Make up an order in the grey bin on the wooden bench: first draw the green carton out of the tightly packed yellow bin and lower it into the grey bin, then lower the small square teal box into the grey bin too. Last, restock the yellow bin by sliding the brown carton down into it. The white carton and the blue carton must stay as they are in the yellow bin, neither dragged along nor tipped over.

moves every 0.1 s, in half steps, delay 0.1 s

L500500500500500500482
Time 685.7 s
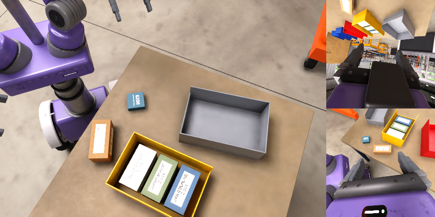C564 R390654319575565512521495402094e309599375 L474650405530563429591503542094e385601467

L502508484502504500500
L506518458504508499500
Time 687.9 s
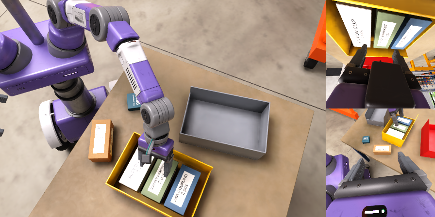C564 R390654319575565512521495402094e309599375 L489706292493589456590487458076e458638385

L503544480500500498500
L501520492
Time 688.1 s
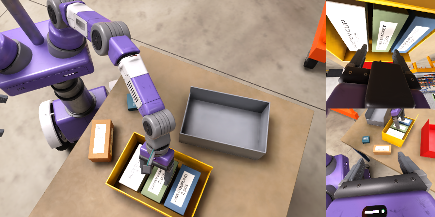C564 R390654319575565512521495402094e309599375 L489713289492590457589487457076e457647379

hold
hold
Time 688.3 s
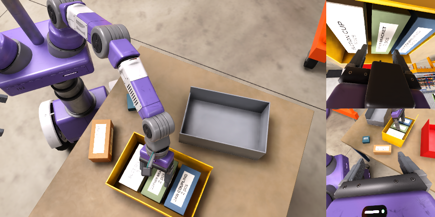C564 R389654319575565512521495402094e309599375 L489714288493590456589486457076e457649378

hold
hold
L511498506
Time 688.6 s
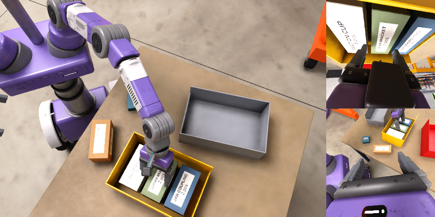C564 R390654319575565512521495402094e309599375 L490714288493590456589486457076e457648378

L519500509
L513514506
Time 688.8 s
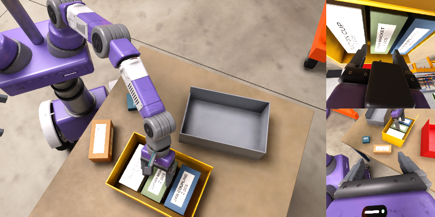C564 R389654319575565513521495402094e309599375 L491714289493590456589486457076e457649378

L504528501
L500532500
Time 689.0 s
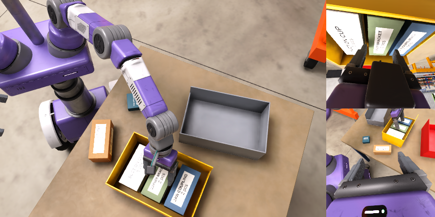C564 R390654319575565512521495402094e309599375 L492716289493590456589486457076e458650378

L500530500
L500526500
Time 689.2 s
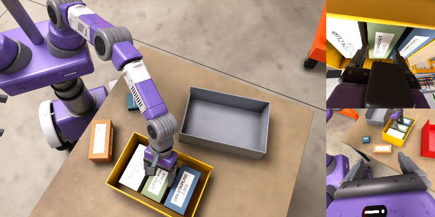C564 R390654319575565513521495402094e309599375 L492719289493590456589486457076e458651378

L500522500
L500516500
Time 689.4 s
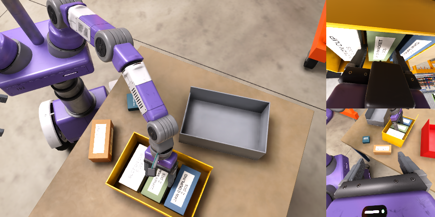C564 R390654319575565513521495402094e309599375 L492722289493590456589486457076e459653378

hold
hold
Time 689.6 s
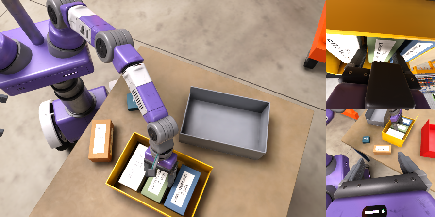C564 R389654319575565512521495402094e309599375 L492723289493590456589486457076e459654378

L500502500500500500460
L500502500500500500460
L500502500500500500460
hold
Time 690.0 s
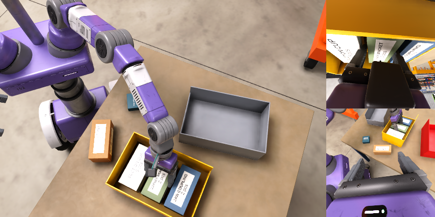C564 R390654319575565513521495402094e309599375 L492723289493590457589486457076e459654378

hold
L500502500500500500490
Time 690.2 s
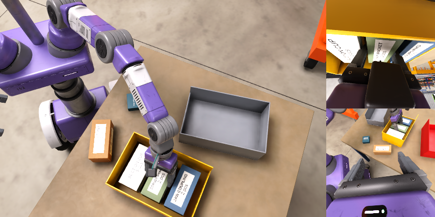C564 R389654319575565513521495402094e309599375 L492723289493590456589486457071e459654378

L500496500500500500490
L500476500500500500490
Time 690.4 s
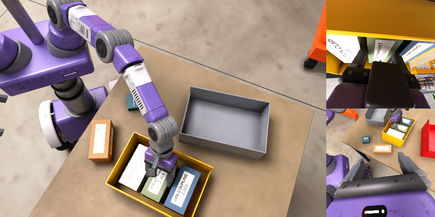C564 R389654319575565513521495402094e309599375 L492723289493590456589486457069e459654378

L502452498
L500436500
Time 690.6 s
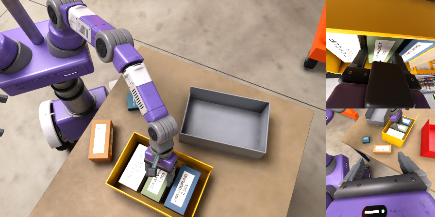C564 R390654319575565513521495402094e309599375 L492722290493590457589487457069e459653378

L498432500
L500438500
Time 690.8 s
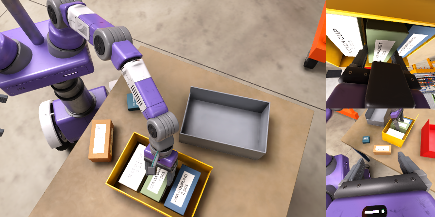C564 R390654319575565513521495402094e309599375 L492715290493590457589487457069e458650378

L502452500
L500474500
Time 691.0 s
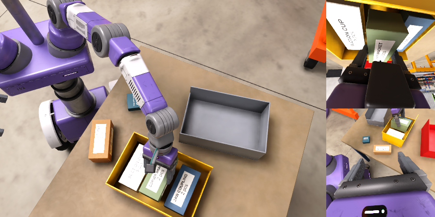C564 R390654319575565513521495402094e309599375 L492708290493590456589486457069e457648378

L498490500
hold
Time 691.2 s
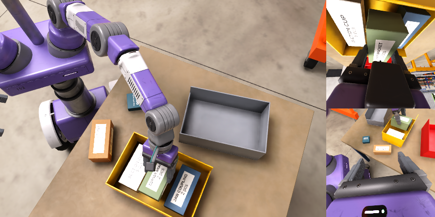C564 R390654319575565513521495402094e309599375 L492704290493590457589486457069e456647378

hold
L505476505
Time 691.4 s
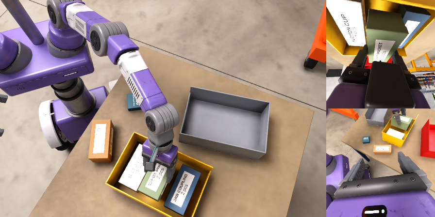C564 R390654319575565513521495402094e309599375 L492704290493590457589486457069e456647378

L516452512500496498500
L538448533500490498500
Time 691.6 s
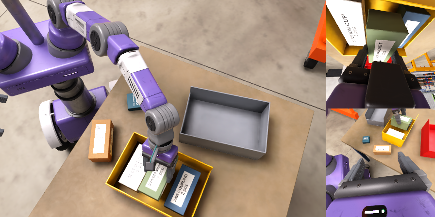C564 R390654319575565513521495402094e309599375 L493702290493590457589487457069e456646379

L559460554500486498500
L574478567498484498500
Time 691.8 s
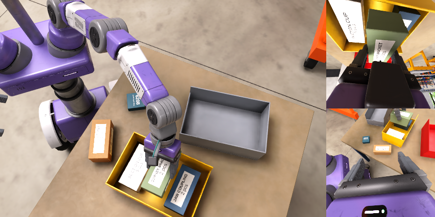C564 R389654319575565513521495402094e309599375 L496696293495590456591486461069e457643381

L577494571499482496500
L579502571499480496500
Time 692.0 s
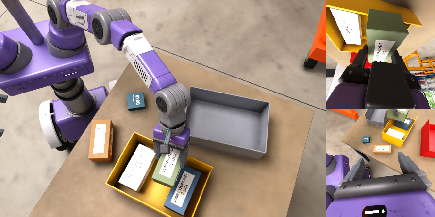C564 R390654319575565513521495402094e309599375 L504694300499590456593485466069e460639386

L579502569501480496500
L579502571501482496500
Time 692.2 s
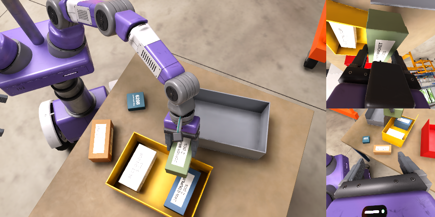C564 R389654319575565513521495402094e309599375 L513694308504589455595483474069e462636391

L577500571499482496500e527498542
L577500571499482496500
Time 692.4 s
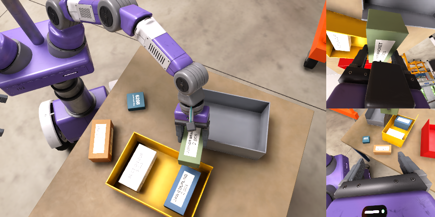C564 R390654319575565513521495402094e309599375 L522694316508589456596482480069e465636395

L579500571499482496500
L577500569501482496500
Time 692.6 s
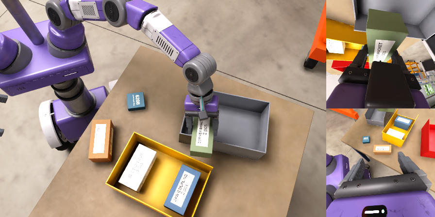C564 R390654319575565513521495402094e309599375 L530694324512589456597480487069e468636400

L574502567500482498500
L557502552498486498500
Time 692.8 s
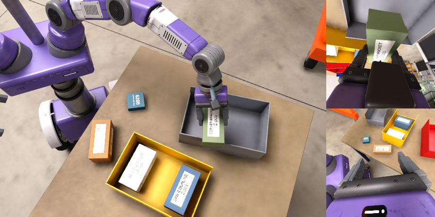C564 R390654319575565513521495402094e309599375 L539694332517589457598479494069e470638402

L539502538498490498500
L520498519500494498500
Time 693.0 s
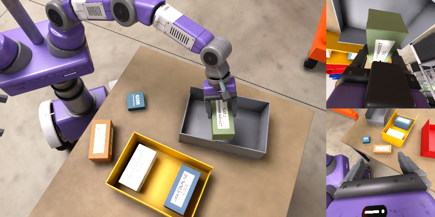C564 R390654319575565512521495402094e309599375 L546695338519588458598478500069e472640404

L505498505
hold
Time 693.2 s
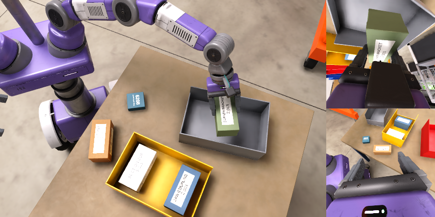C564 R390654319575565512521495402094e309599375 L548695340521588458597478502069e473641405

hold
L500522500
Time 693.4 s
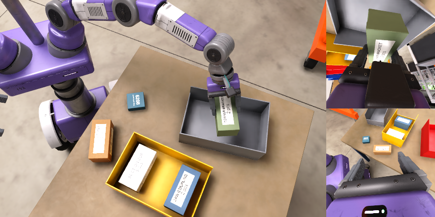C564 R390654319575565513521495402094e309599375 L549695340521588458597478502069e473641405

L500546500
L500566500
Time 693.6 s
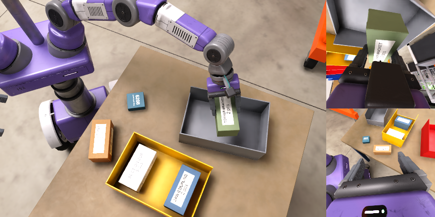C564 R389654319575565513521495402094e309599375 L549696340521588458597477502069e473641405

L500578500
L500580500
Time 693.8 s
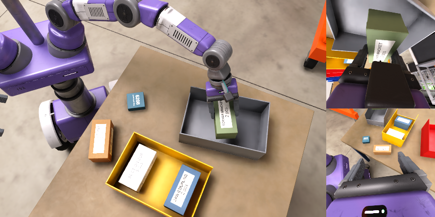C564 R390654319575565513521495402094e309599375 L549704340521588458597478502069e473643405

L500570500
L500552502
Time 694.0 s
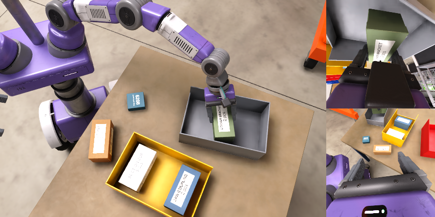C564 R390654319575565513521495402094e309599375 L549713340521588458597477502069e475646405

L500532502
L500520500
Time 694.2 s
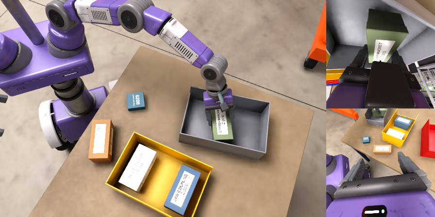C564 R390654319575565513521495402094e309599375 L549719340521588458597478502069e475648405

L498516498500500500515
L500510500
